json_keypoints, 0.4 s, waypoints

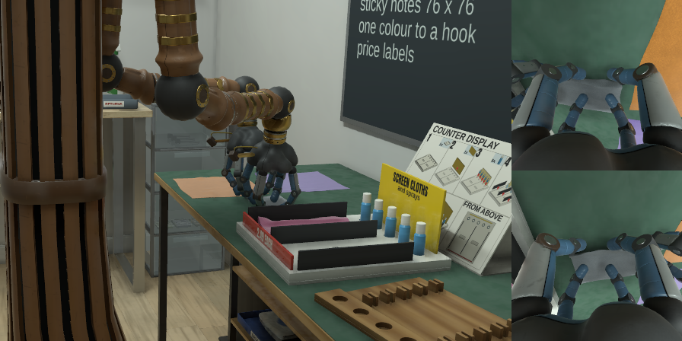R 448 105 41, 3 20 -98, 70 70 17, 60, tips 0 -40 178, 40 0 178, 0 40 179, -40 0 179. L 448 241 41, 3 -20 -98, -71 69 -17, 60, tips 0 40 179, 40 0 179, 0 -40 178, -40 0 179. Base. Camera -239 -1584 548, 35 91 -23, 94 -35 4
{"right": {"points": [444.2, 80.8, 158.4, 420.0, 77.2, 34.2, 476.0, 133.3, 47.7], "thumb": [0.0, -39.9, 178.4], "index": [39.9, -0.2, 178.5], "middle": [-0.1, 40.1, 178.7], "ring": [-39.6, 0.1, 178.5]}, "left": {"points": [444.3, 264.7, 158.5, 420.0, 268.2, 34.4, 476.5, 213.0, 47.6], "thumb": [0.0, 40.0, 179.0], "index": [40.4, -0.1, 178.6], "middle": [0.4, -39.7, 178.5], "ring": [-39.8, 0.1, 178.7]}, "base": [0.0, 0.0, 0.000]}

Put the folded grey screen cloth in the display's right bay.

{"right": {"points": [441.9, 80.7, 141.6, 418.7, 77.4, 17.2, 475.0, 133.7, 31.5], "thumb": [0.0, -40.4, 178.5], "index": [40.0, 0.1, 178.5], "middle": [-0.1, 40.1, 178.6], "ring": [-40.3, 0.3, 178.5]}, "left": {"points": [442.2, 264.9, 141.7, 418.6, 268.4, 17.5, 474.9, 213.2, 31.0], "thumb": [0.0, 40.6, 178.5], "index": [40.2, 0.0, 178.7], "middle": [0.2, -40.1, 178.6], "ring": [-39.9, 0.1, 178.6]}}
